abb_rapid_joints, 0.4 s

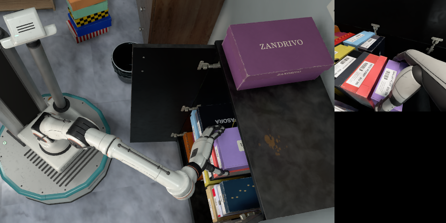R joints -9 35 52 -84 -95 53, 752 347 784, 62 64 -45, -72 69 -1, 136, tips 23 -17 173, 31 154 173, 7 153 175, -17 159 166, -38 147 145. Torso joints 6. Base. Camera 678 -164 1983, -16 39 -91, 79 61 12
MoveAbsJ [-8.6,34.8,52.1,-83.8,-95.3,52.9], vmax, fine, tool0;
g_MoveTo 136.3;
Set_thumb [23.4,-17.2,173.5];
Set_index [31.0,154.0,173.2];
Set_middle [6.6,153.1,174.6];
Set_ring [-17.1,159.0,166.0];
Set_little [-38.2,147.5,145.3];
Set_torso [5.8];
Set_base [0.0,0.0,0.0];

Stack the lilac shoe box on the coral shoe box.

MoveAbsJ [-8.6,34.3,54.3,-83.7,-94.3,50.6], vmax, fine, tool0;
g_MoveTo 134.3;
Set_thumb [14.5,8.9,175.5];
Set_index [27.7,122.0,180.2];
Set_middle [5.5,143.3,176.1];
Set_ring [-14.5,148.0,169.7];
Set_little [-37.5,149.1,144.8];
